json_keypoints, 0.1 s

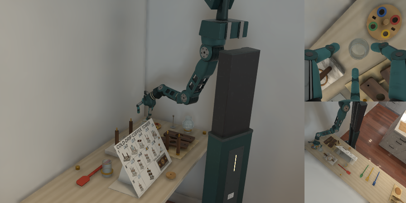R 613 66 161, 32 4 -95, -64 -73 -25, 78, tips 0 -47 153, 41 24 153, -41 24 153. Base. Camera -1243 1306 1094, 77 -54 -35, -56 -83 3
{"arm": {"points": [574.8, 61.0, 274.7, 644.7, 101.7, 173.5, 582.2, 30.6, 148.9], "thumb": [0.0, -47.3, 152.6], "index": [40.8, 23.6, 152.6], "middle": [-40.8, 23.6, 152.6]}, "base": [0.0, 0.0, 0.000]}

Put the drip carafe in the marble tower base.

{"arm": {"points": [574.8, 60.5, 268.0, 644.7, 101.4, 166.8, 581.9, 30.0, 142.2], "thumb": [0.0, -47.0, 151.9], "index": [40.9, 24.1, 152.6], "middle": [-40.9, 24.1, 152.6]}, "base": [-0.1, 0.0, 0.000]}
